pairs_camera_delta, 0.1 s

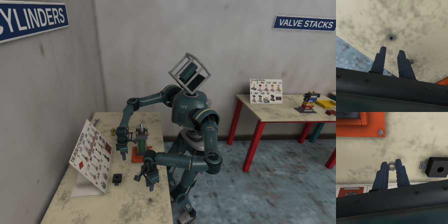R -298 306 1274, -5 87 48, 34 47 -82, 16. L -99 406 1023, -4 87 48, -58 -42 70, 25. Base. Camera 967, 5 -87 -48

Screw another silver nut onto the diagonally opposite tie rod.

R: position x=+6 y=-50 z=-24 rotation rx=+0.6 ry=-6.5 rz=-3.7 grip=-3 | base forward=+0 left=+0 turn_left=+0.0
